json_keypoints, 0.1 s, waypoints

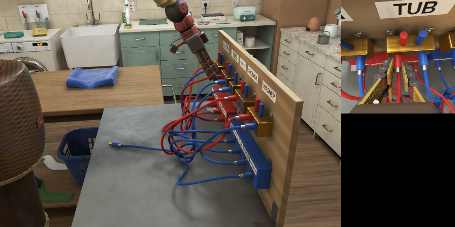R 832 141 264, 48 -2 -88, -4 -100 1, 16. Base. Camera 592 -995 664, 6 90 -44, 100 -8 -4
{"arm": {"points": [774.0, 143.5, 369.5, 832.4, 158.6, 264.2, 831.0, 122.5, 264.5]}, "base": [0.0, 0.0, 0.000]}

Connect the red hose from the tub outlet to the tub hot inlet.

{"arm": {"points": [780.4, 150.8, 372.4, 839.8, 151.3, 267.7, 839.2, 131.1, 269.2]}}
